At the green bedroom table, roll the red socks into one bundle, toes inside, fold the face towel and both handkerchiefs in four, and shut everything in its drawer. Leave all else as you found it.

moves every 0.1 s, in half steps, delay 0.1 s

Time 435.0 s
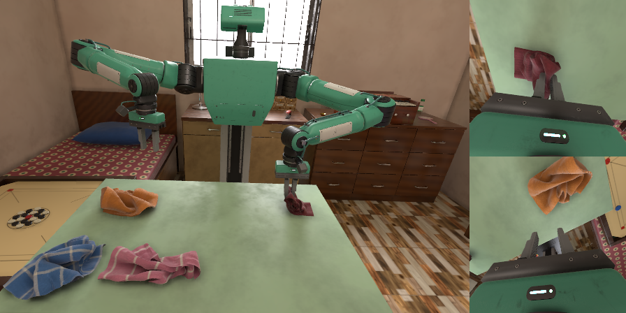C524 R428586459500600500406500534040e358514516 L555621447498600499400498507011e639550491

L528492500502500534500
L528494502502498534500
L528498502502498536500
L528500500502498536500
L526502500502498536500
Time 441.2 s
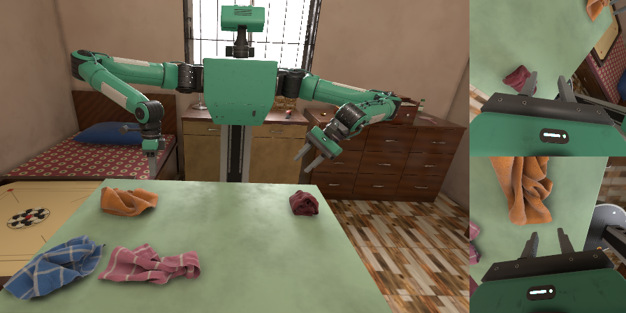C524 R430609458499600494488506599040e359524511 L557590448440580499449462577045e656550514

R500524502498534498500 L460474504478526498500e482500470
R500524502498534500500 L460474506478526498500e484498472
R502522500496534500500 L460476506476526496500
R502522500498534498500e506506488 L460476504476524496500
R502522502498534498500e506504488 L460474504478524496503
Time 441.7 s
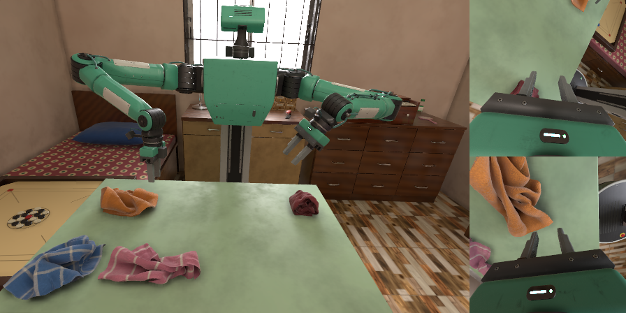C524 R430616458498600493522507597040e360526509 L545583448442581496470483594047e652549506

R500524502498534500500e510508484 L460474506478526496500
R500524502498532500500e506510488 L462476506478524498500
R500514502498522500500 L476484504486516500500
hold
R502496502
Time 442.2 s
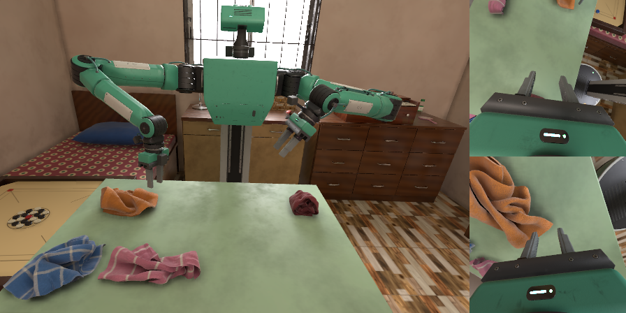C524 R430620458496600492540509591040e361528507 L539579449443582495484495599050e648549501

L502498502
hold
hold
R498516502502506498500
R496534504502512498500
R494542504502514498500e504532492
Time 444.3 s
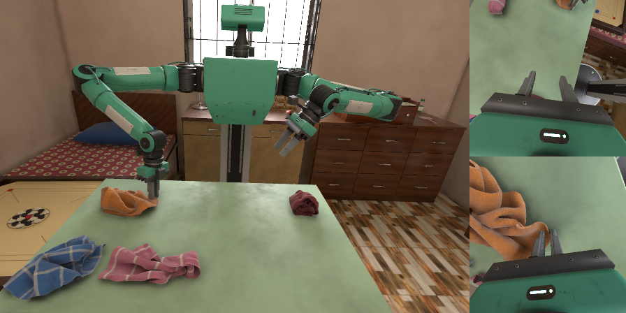C524 R428633456494599490549512586011e362536505 L539579449442582495484495599050e648548501

R496502498494500502494
R496502500496500502500
hold
hold
R500504502500500500490
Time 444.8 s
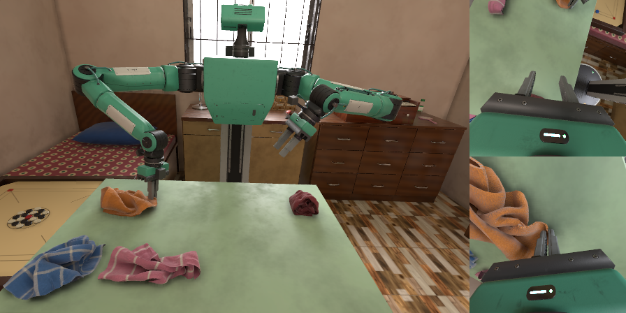C524 R427633455492599486549517586004e361536505 L539579449442582495484495599050e648548501

hold
hold
hold
hold
R502468498
R506434494
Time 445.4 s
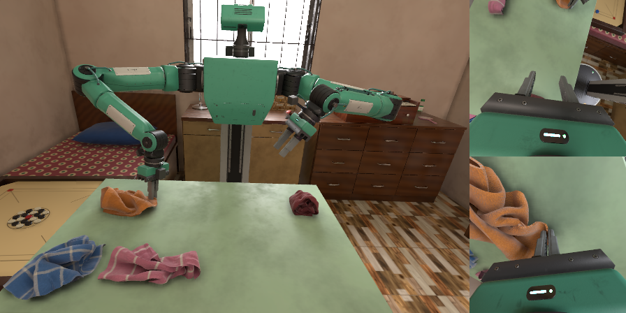C524 R427629454492599486549517586004e361536505 L539580449443582495484495599050e648548501

R510414490e500462504
R514412490
R516412490504494500500
R516416490506488498500
R516416490508486496500
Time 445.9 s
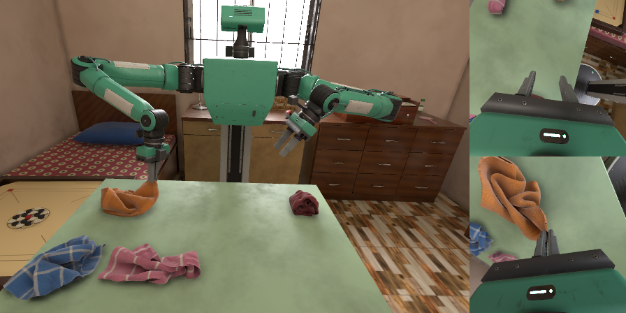C524 R431609452493599488546514588004e361527507 L539579449443582495484495599050e648549501

R518416490508486496500e510466494
R518418490510484498500e512464490
R520418490510484498500e514466488
R520418490508486496500e516468488
R520420490508486496500
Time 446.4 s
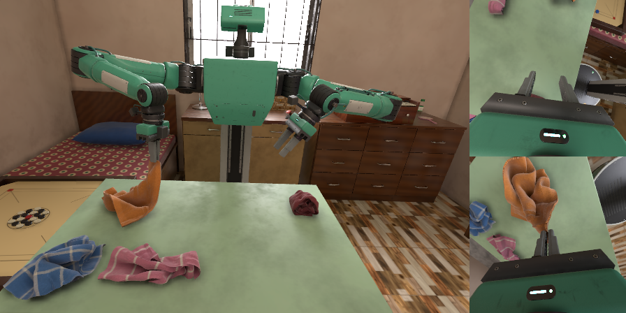C524 R435588448497600495534506594004e363518505 L539579449443582495484495599050e648549501

R520418492508486496500
R524420492508486496500
R526422492506488498500
R528424494502490500500
R530426496500492500500e528462482
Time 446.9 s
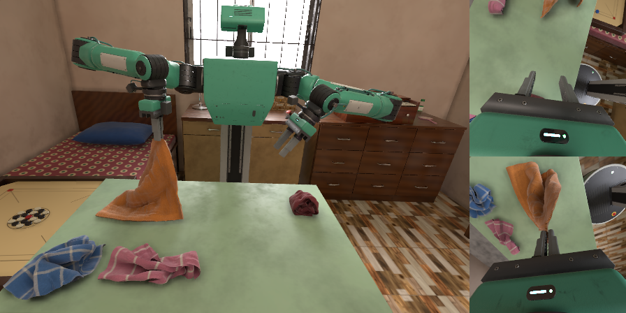C524 R442568446500600500523500597004e368511502 L539579449443582495484495599050e648549501

R532426498500494500500 L500498502
R534428498500494500500
R534428498500492500500
R534428498500492500500
R534428498500494500500
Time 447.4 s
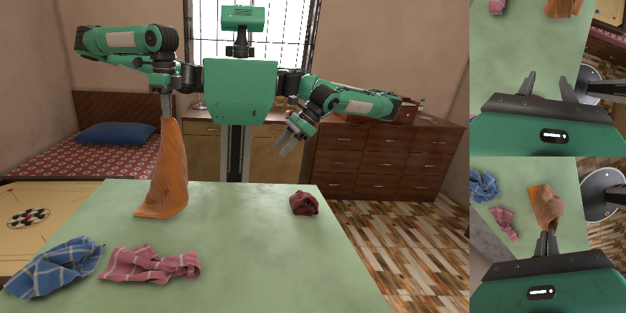C524 R450549444500600500518500598004e375502498 L539580449443582495484495599050e648549501

R534432498500494500500e536464484
R536436498500492500500e538464486
R536442496500490500500
R538448496500488500500
R538454496500486500500
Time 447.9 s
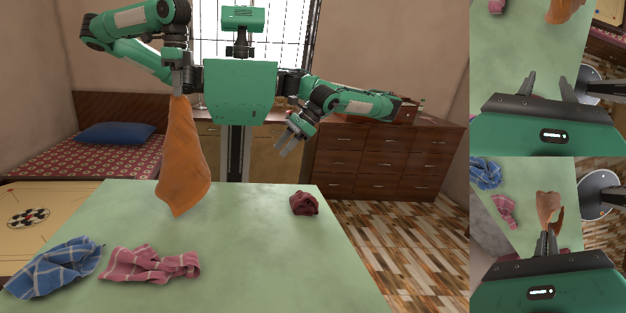C524 R461532443500600500509500600004e385493494 L539579449443582495484495599050e648549501

R540456496500486500500
R540458496500488500500
R538462496500488500500
R522476498
R506490500498496500500
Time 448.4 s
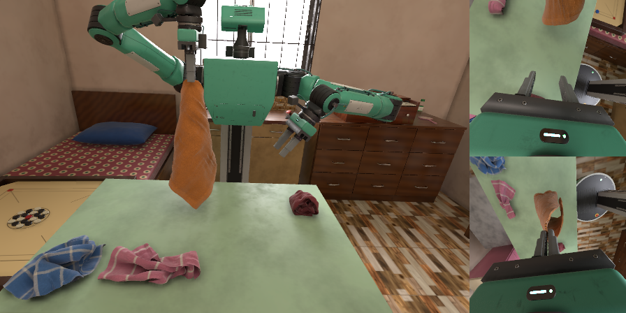C524 R469524441499600501500499600004e394489490 L540580449442582495484495599050e648549501

hold
hold
hold
hold
hold
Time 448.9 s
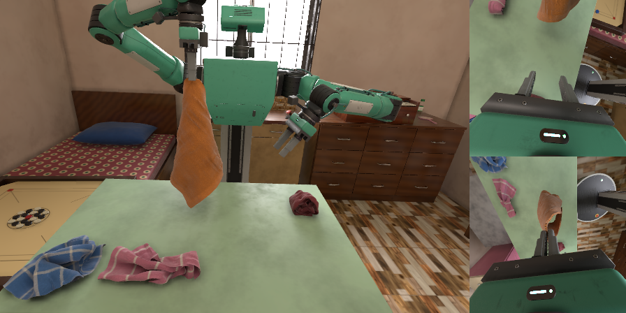C524 R469524441499600500500500600004e393489490 L539579449442582495484495599050e648549501

hold
hold
hold
hold
hold
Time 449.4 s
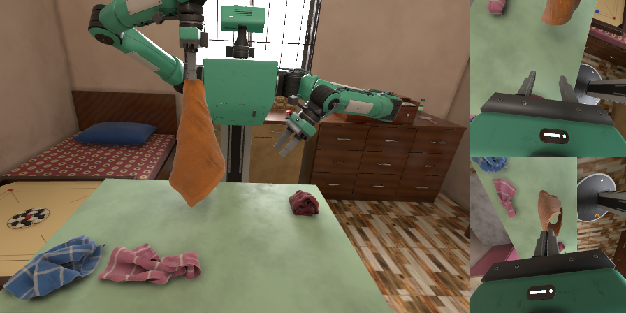C524 R469524441499600500500500600004e393489490 L539579449442582495484495599050e648549501

hold
hold
hold
hold
hold
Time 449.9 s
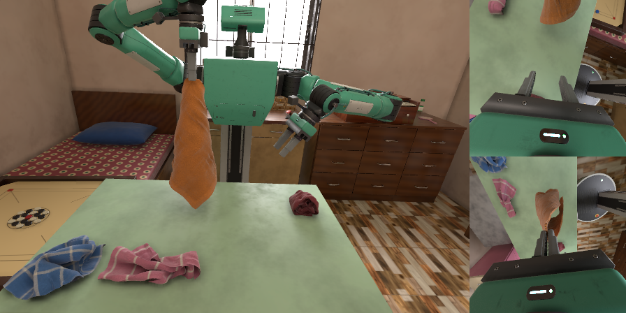C524 R469524441499600500500500600004e393489490 L539579449442582495484495599050e648549501

hold
hold
hold
hold
hold
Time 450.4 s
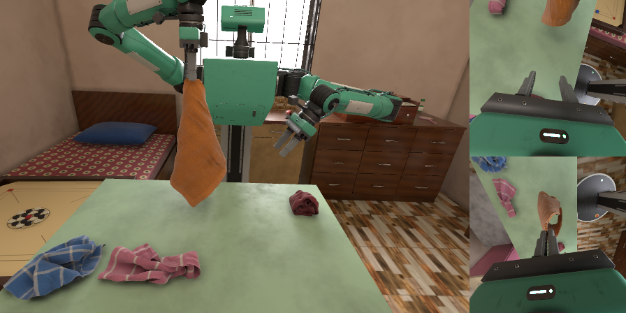C524 R469524441499600500500500600004e393489490 L539579449442582495484495599050e648549501

hold
hold
hold
hold
hold
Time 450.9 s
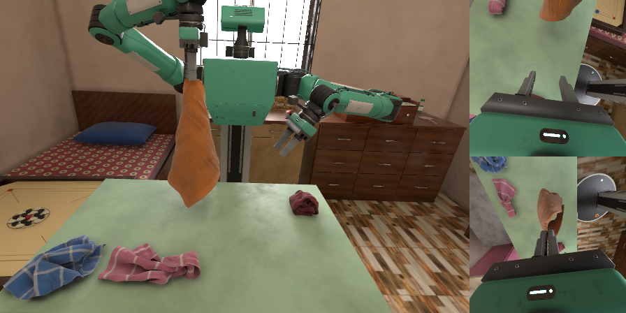C524 R469524441499600500500500600004e393489490 L539579449442582495484495599050e648549501

hold
hold
hold
hold
hold
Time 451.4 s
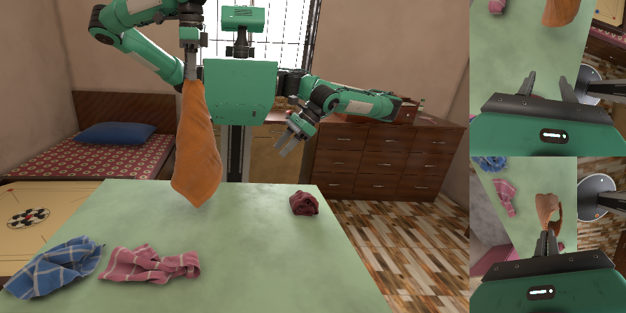C524 R469524441499600500500500600004e393489490 L539579449442582495484495599050e648549501

hold
hold
hold
hold
hold
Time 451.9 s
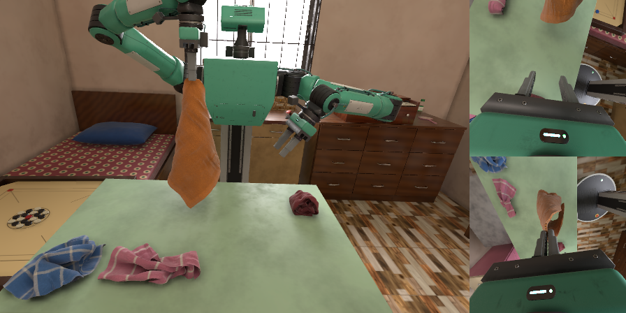C524 R469524441499600500500500600004e393489490 L539579449442582495484495599050e648549501

hold
hold
hold
hold
hold
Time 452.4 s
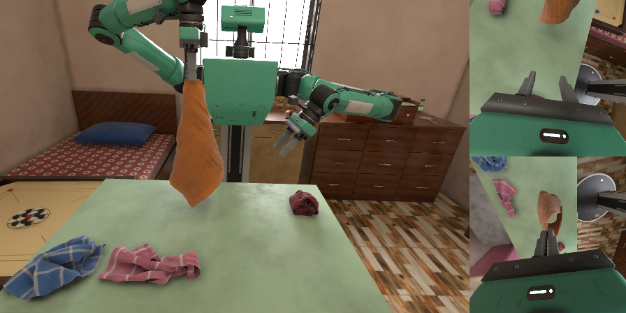C524 R469524441499600500500500600004e393489490 L539579449442582495484495599050e648549501

hold
hold
hold
hold
hold
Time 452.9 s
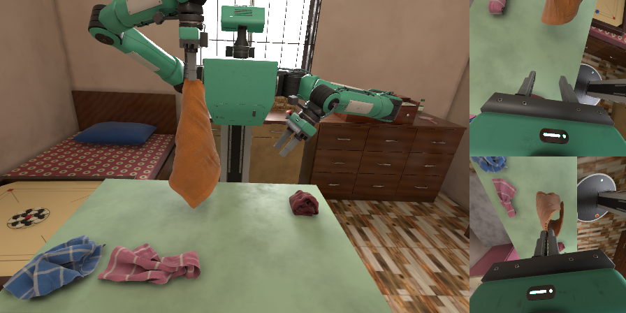C524 R469524441499600500500500600004e393489490 L539579449442582495484495599050e648549501

hold
hold
hold
hold
hold
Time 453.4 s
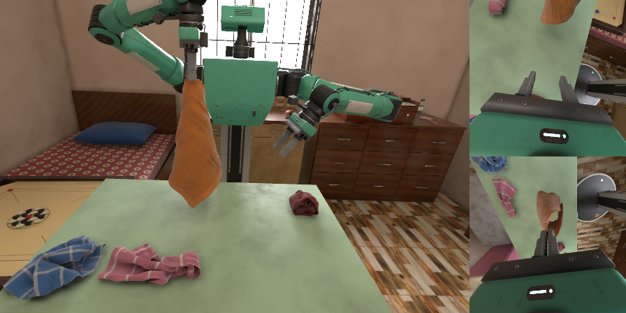C524 R469524441499600500500500600004e393489490 L539579449442582495484495599050e648549501

hold
hold
hold
hold
hold
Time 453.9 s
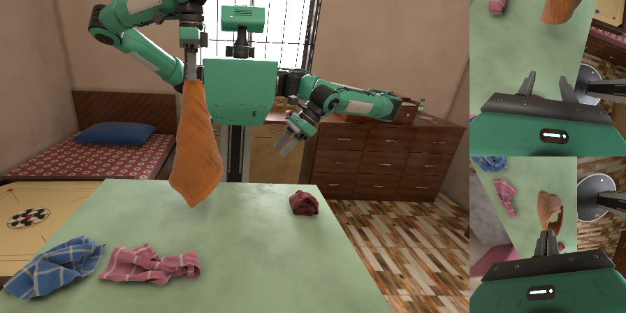C524 R469524441499600500500500600004e393489490 L539579449442582495484495599050e648549501

hold
hold
hold
hold
hold
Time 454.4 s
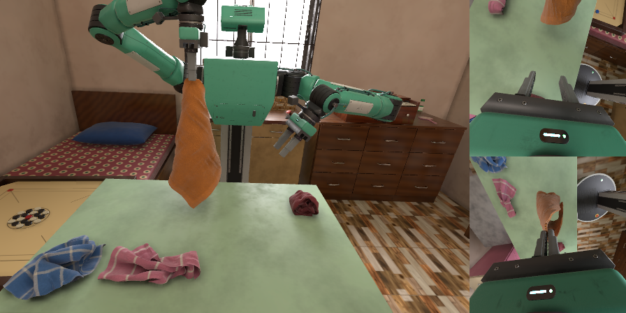C524 R469524441499600500500500600004e393489490 L539579449442582495484495599050e648549501

hold
hold
hold
hold
hold
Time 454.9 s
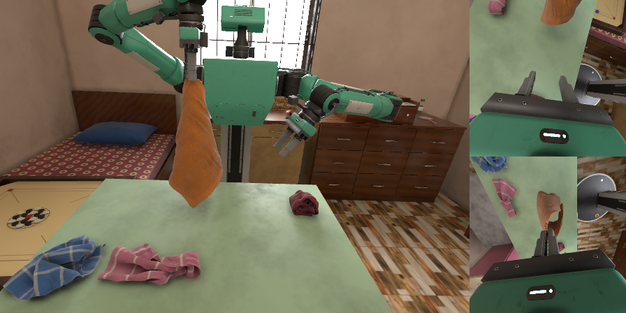C524 R469524441499600500500500600004e393489490 L539579449442582495484495599050e648549501

hold
hold
hold
hold
hold
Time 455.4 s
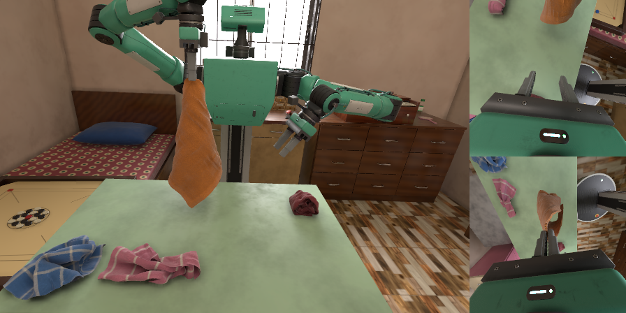C524 R469524441499600500500500600004e393489490 L539579449442582495484495599050e648549501

hold
hold
hold
hold
hold
hold
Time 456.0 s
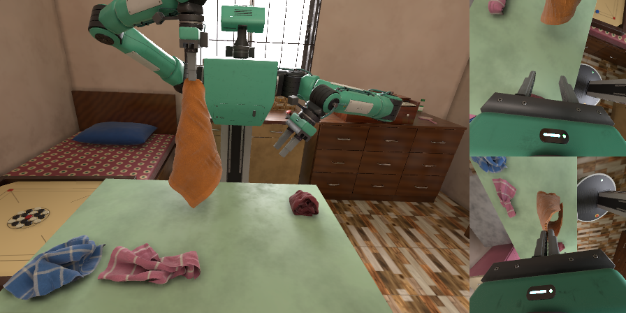C524 R469524441499600500500500600004e393489490 L539579449442582495484495599050e648549501

hold
hold
hold
hold
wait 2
R500500500500510500500 L488500502496494504500
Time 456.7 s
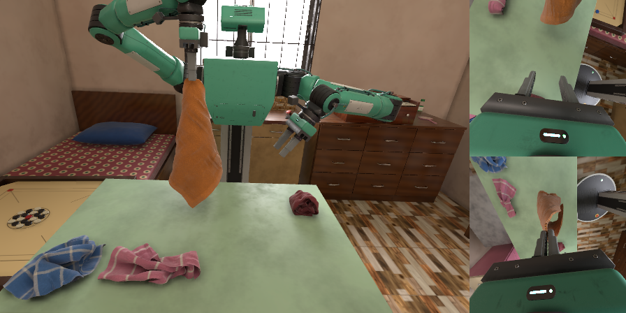C524 R469524441499600500500500600004e393489490 L539579449442582495484495599050e648549501

R500502496500520500500 L476502502494488508500
R500502494500524500500e506494500 L472502504494486510500
R498504494500524500500 L470502504494486510497
R498504494500526500500 L472502502492486510500
R498504494500526498500 L472502502492486510500
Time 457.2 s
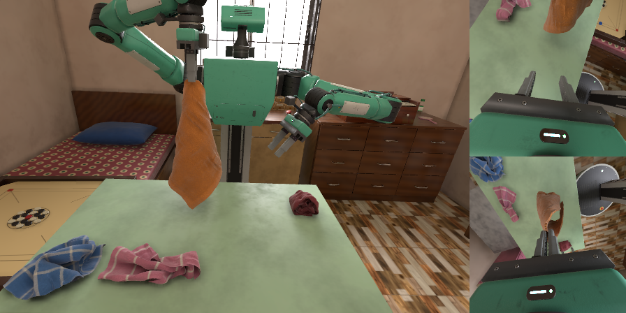C524 R469525439499600500518500598004e394487491 L533580449438577484474498596047e648551502

R500504494500526498500 L472502502492486510500
R500504494500526500500 L470502504494488510500
R500504494500526500500 L472502502494488510500
R500502494500526500500 L472502504494486510500
R498502494500526500500 L472502504492486510500
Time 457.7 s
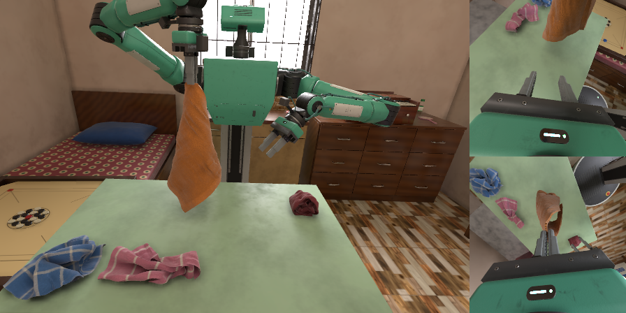C524 R469526437500600500540500592004e395487490 L526581449434570472462501592047e647555501

R498504494498526500500e508492500 L472500504492486510497e490514492
R498504494498526500500 L472500502492486512500e490516492
R500502496500526500500 L472500504492488512500
R500502494500526500500 L474502504494488510500
R500504492500526500500 L474502502494486510500
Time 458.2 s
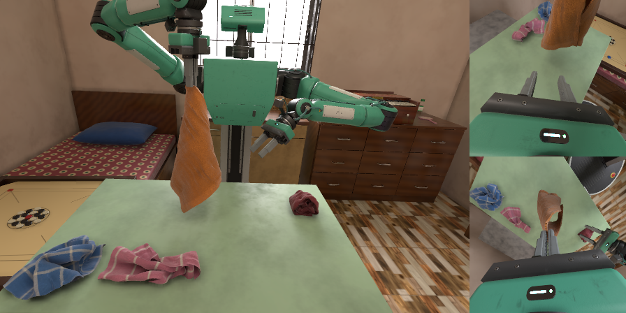C524 R469527435500600500560500580004e397485491 L519582449432561459451503587044e644560499

R498504494500526500500 L472502502492486510500
R498504494500528500500 L472502502492486510500
R498502494498526500500 L474500504492486510500
R500502494498526500500 L474500504494486510497
R500504494500526500500 L474502502494486510500e472540492
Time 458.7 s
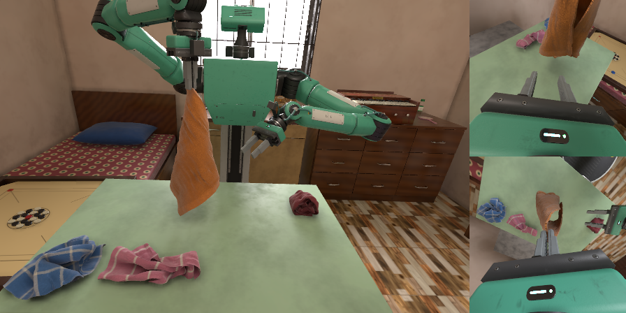C524 R469529432500600500579500561003e397485490 L512583449433551446439503579041e638570496

R500504494500526500500 L474502502492486510500e472540492
R500504494500526500500 L474502504492486510500
R500504494500526500500 L474502504492486510500
R500502494500526500500 L474500504492486512500
R500502494500526500500 L474500504494486512500
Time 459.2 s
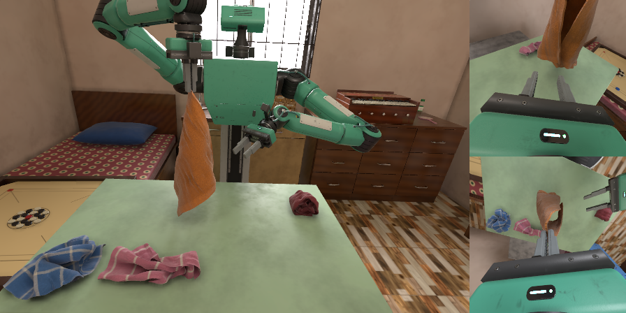C524 R469530430500600500590500544003e399484490 L506584449436542436430502571041e629582495

R500504496500526500500e510492500 L474500502494486510500
R500504496500524500500 L476500502494488508500
R500500498498516500500 L486500502494492506500
R500498500
hold
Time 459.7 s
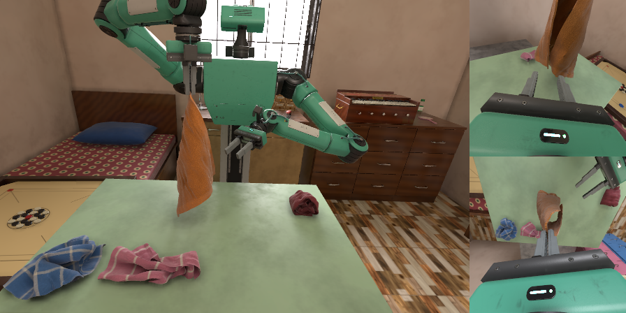C524 R469531429500600500596500526003e400483490 L500584449440534427423500564041e622591495

L500498504
hold
hold
hold
hold
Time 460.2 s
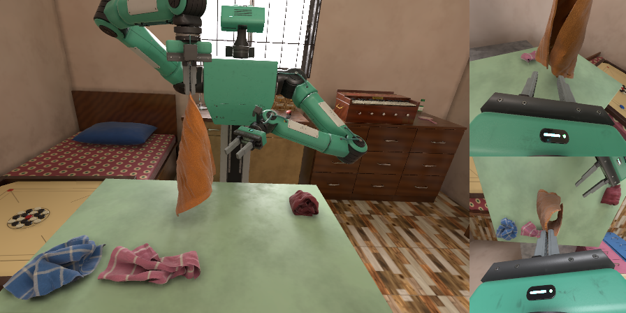C524 R469531429500600500596500526003e400483490 L500584449440534427423500564041e622591495

hold
hold
hold
hold
hold
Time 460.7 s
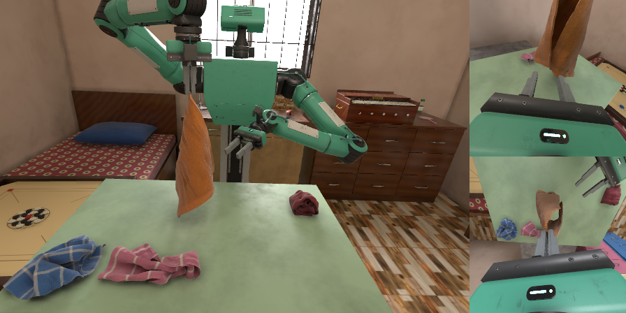C524 R469531429500600500596500526003e400483490 L500584449440534428423500564041e622591495

hold
hold
hold
hold
hold
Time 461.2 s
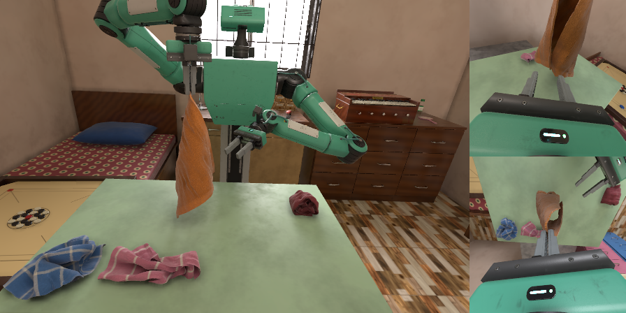C524 R469531429500600500596500526003e400483490 L500584449440534428423500564041e622591495

hold
hold
hold
hold
hold
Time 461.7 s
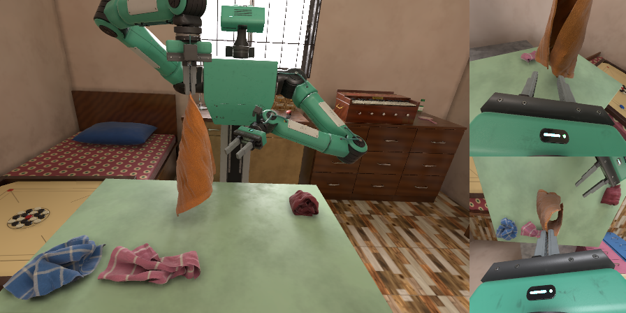C524 R469531429500600500596500526003e400483490 L500584449440534428423500564041e622591495

hold
hold
hold
L492502496500490500497
L484506488500480500500
L478508486500476500500
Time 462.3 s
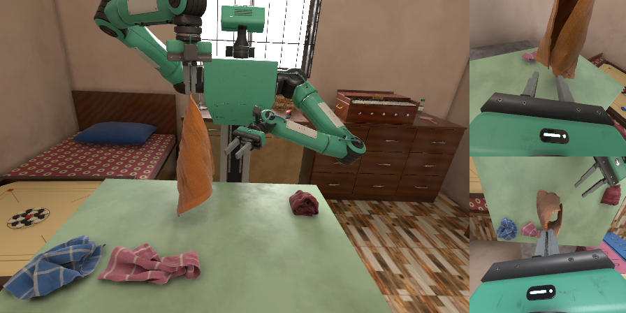C524 R469531429500600500596500526003e400483490 L499585448445534424419500559038e617595494

L480510486500476500500
L482510486500476500500e440526488
L482508486500476500496e438522486
L482508486500476500500e436520488
L482508488500476500500e436520492
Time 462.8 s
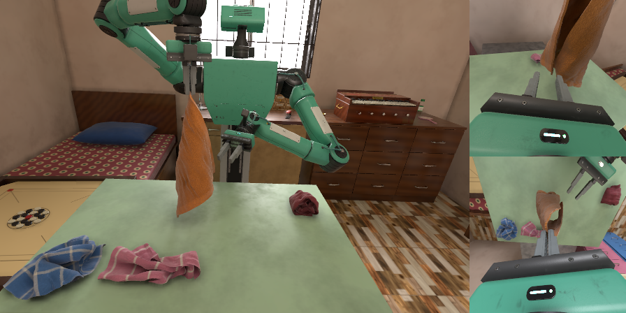C524 R469531429500600500596500527003e400483490 L494588444463534414408500540034e601602491

L482508488500476500500e438518494
L482508488500476500500e436516494
L482508488500476500500e438514494
L484506490500476500497e442512496
L490504494
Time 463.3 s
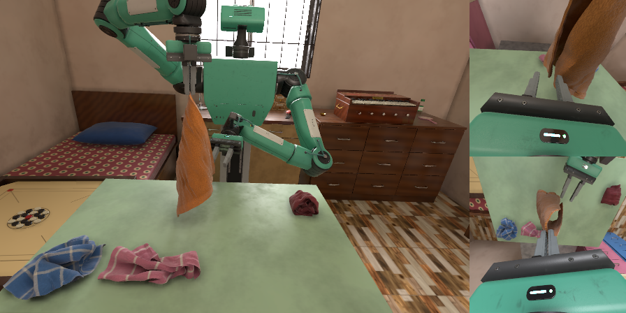C524 R469531429500600500596500526003e400483490 L488590440483535408402500518031e584606490

L498500500500494500500
hold
hold
hold
hold
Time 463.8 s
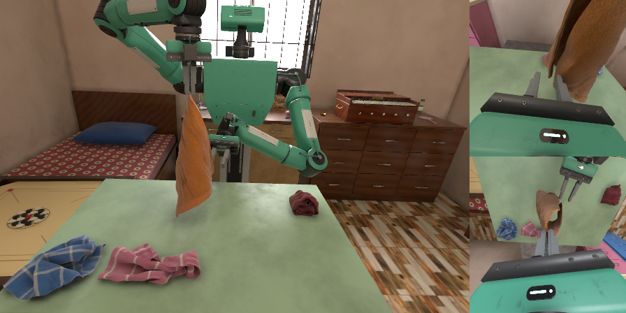C524 R469531429500600500596500526003e400483490 L488590440485535407401500517031e583606490

hold
hold
L502500502
hold
hold
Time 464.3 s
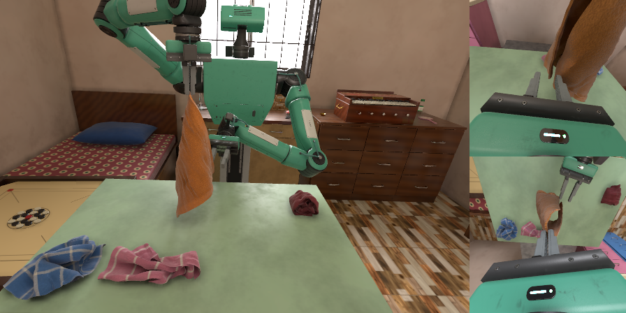C524 R469531429500600500596500526003e400483490 L489591440484535407401500517031e583606490

L502498502
hold
hold
L500500494
L498504482
L496506474
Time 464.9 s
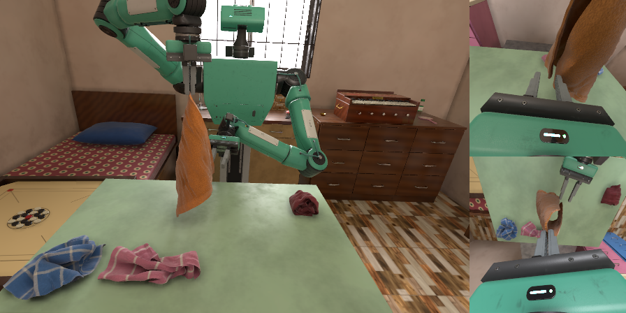C524 R469531429500600500596500526003e400483490 L488591439485535407401500517031e583606490

L496508474
L498508474
L498508474e504492494
L496508474e504490492
L496508474498500500483
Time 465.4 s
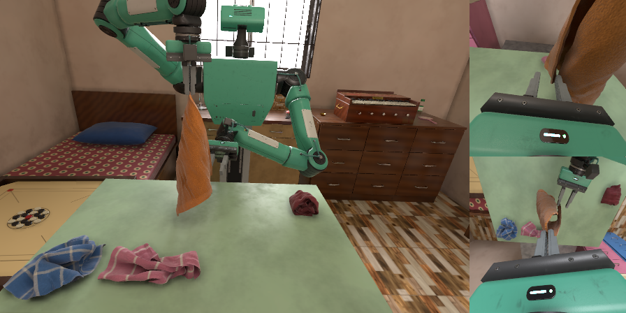C524 R469531429500600500596500527003e400482490 L487594430485534407401500517031e583605488

L496506482
L494502492
hold
hold
L502498504500500500493
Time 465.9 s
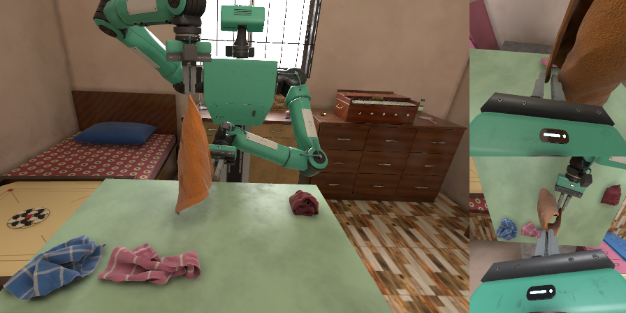C524 R469531429500600500596500526003e400482490 L486595428485534407401500516014e582605488

hold
L500498502500500500504
L500498502500500500495
hold
hold
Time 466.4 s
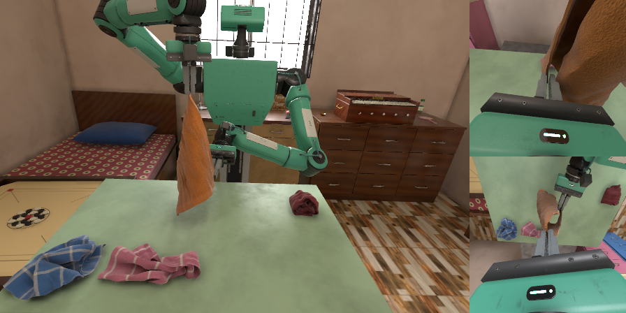C524 R469531429500600500596500526003e400482490 L486595428485534407401500516003e582605488

hold
L500498502
hold
hold
hold
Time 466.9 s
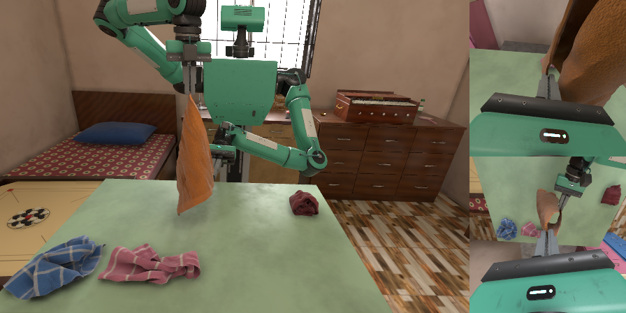C524 R469531429500600500596500526003e400482490 L486595428485534407401500516003e582605488

hold
hold
hold
hold
hold
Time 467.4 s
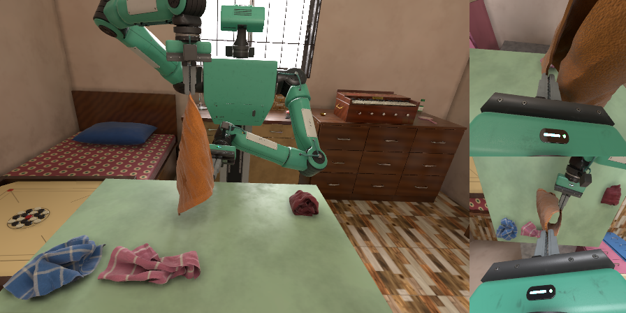C524 R469531429500600500596500526003e400482490 L486595428485534407401500516003e582605488

hold
hold
hold
hold
hold
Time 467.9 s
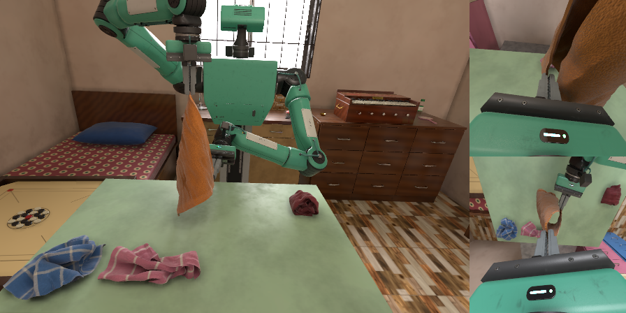C524 R469531429500600500596500526003e400482490 L486595428485534407401500516003e582605488

hold
hold
hold
R500498506500496500500 L510494506502506498500
R496498510498492498500 L518490510506510494500
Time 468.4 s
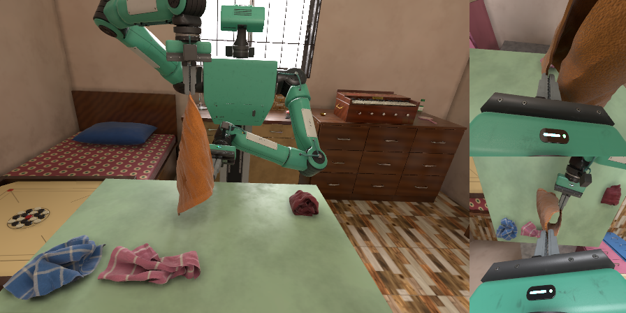C524 R468532429500600500596500529003e400482490 L487594428483535408402501519003e583604488

R496500514498488496500 L524488514508512492500
R494500516496486496500 L524488516508514492500
R494502516496486496500 L526486516508516490500
R494500516496484494500 L528482516508516488500
R496502518496482494500 L528482518508518488500e546470488
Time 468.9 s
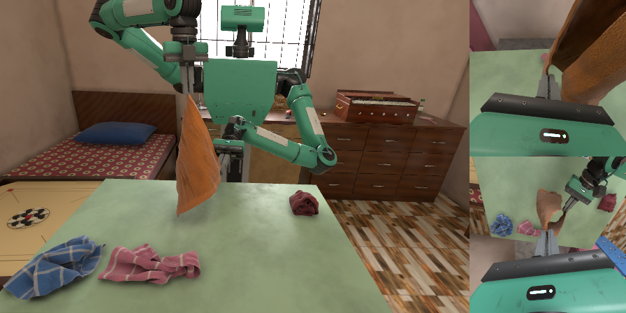C524 R467532433505600497591497541003e394485493 L493591432475544414406508532003e592600487

R494502518496480494500 L530482518510518488500
R494504520496480494500 L532480518510520488500
R494504520496480492500 L532478520512520486500
R496506522494478492500 L534478520512522486500
R494506522494478492500 L534476520512522486500
